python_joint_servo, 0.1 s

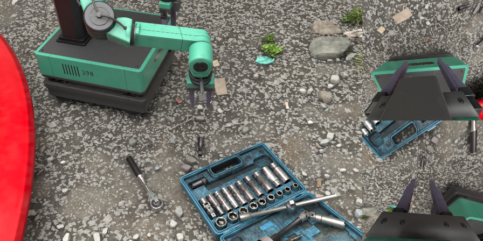R joints 29 43 -40 76 66 -80 -89, 458 -292 232, -6 24 -97, -97 -24 0, 39. L joints 45 23 -92 125 44 -97 100, 268 -23 304, 0 0 -100, 0 -100 0, 80. Torso joints 268. Camera 715 -1266 1132, -23 68 -70, 96 29 -2
right.servo_j([0.515, 0.748, -0.696, 1.326, 1.150, -1.405, -1.553])
right.gripper.move(0.039)
left.servo_j([0.784, 0.407, -1.610, 2.177, 0.776, -1.690, 1.737])
left.gripper.move(0.080)
torso.move(0.268)

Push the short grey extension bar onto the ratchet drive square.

right.servo_j([0.518, 0.746, -0.700, 1.318, 1.151, -1.402, -1.557])
left.servo_j([0.785, 0.406, -1.612, 2.173, 0.775, -1.687, 1.736])
torso.move(0.243)
